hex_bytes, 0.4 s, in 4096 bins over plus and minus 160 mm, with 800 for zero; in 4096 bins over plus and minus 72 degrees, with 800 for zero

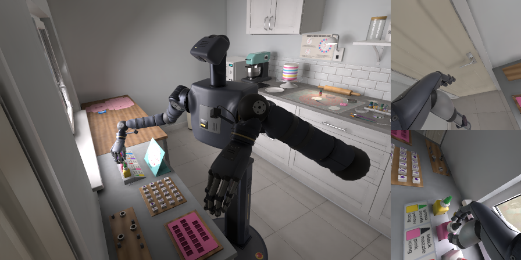R -526 757 1183, 0 100 0, -27 0 -96, 28, tips 15 25 125, 24 69 126, 6 67 125, -10 40 66, -22 39 59. L 43 386 424, 0 100 0, 67 0 74, 96, tips 15 12 123, 21 -106 124, 4 -106 125, -13 -107 122, -28 -104 102. Base. Camera 860, -3 44 90, 100 7 0

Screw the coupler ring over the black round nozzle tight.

8057FA8088008029A4ECA81A8D57C57F279A7EC80078E7DB8008007D88038067DA800800800800800800000800800800800800800800800800800800800800800800800800800
